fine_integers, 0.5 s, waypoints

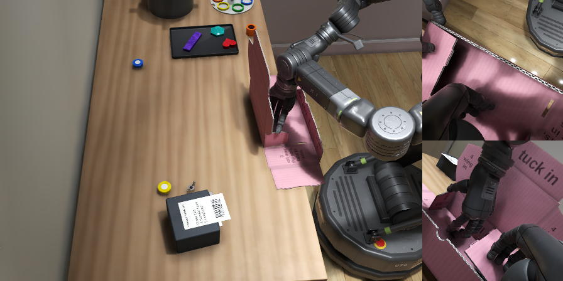R 448 -94 879, 31 17 -93, 84 40 35, 37, tips 15 21 124, 21 73 125, 4 74 125, -12 68 122, -28 71 109. L 522 64 844, 27 49 -83, 22 81 55, 92, tips 15 11 123, 19 -93 128, 4 -99 125, -13 -97 122, -28 -97 106. Base. Camera 783 905 1836, -5 -62 -78, -100 7 0
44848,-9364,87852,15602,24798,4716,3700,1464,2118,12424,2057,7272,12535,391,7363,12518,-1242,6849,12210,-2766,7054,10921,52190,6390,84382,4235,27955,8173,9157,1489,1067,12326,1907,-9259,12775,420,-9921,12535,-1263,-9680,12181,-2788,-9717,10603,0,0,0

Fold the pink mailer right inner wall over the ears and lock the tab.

45027,-9043,87342,15083,25674,3680,3646,1510,2162,12432,2088,7151,12516,371,7337,12569,-1241,6725,12205,-2759,6987,10911,52097,6559,83637,4349,27957,8348,9277,1518,718,12422,2088,-10212,12524,434,-10036,12533,-1272,-9723,12187,-2825,-9786,10568,-2,-5,-3
